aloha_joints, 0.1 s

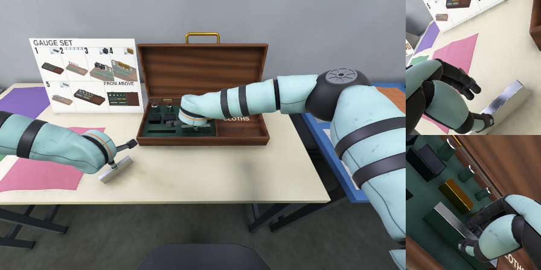R joints 100 26 -96 86 -148 81 -110, 560 25 61, 2 -6 -100, 100 1 2, 8, tips 14 29 104, 18 50 105, 4 50 105. L joints 108 74 -123 137 80 -96 172, 402 295 62, 0 0 -100, -66 -75 0, 32, tips 12 -17 105, 18 -61 105, 3 -62 105. Torso joints 237. Base. Head 0 43. Camera 145 1 517, 63 0 -78, 0 -100 0
[1.889, 1.283, -2.155, 2.390, 1.389, -1.672, 3.001, 0.40, 0.012, -0.017, 0.105, 0.018, -0.061, 0.105, 0.003, -0.062, 0.105, 1.742, 0.449, -1.674, 1.500, -2.590, 1.407, -1.914, 0.10, 0.014, 0.029, 0.104, 0.018, 0.050, 0.105, 0.004, 0.050, 0.105, 0.237, 0.000, 0.000, 0.000, -0.001, 0.751]

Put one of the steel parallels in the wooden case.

[1.891, 1.283, -2.155, 2.392, 1.390, -1.674, 3.002, 0.39, 0.012, -0.017, 0.105, 0.018, -0.061, 0.105, 0.003, -0.062, 0.105, 1.755, 0.461, -1.692, 1.515, -2.577, 1.378, -1.880, 0.00, 0.017, 0.059, 0.088, 0.016, 0.030, 0.095, 0.004, 0.038, 0.100, 0.237, 0.000, 0.000, 0.000, 0.000, 0.751]
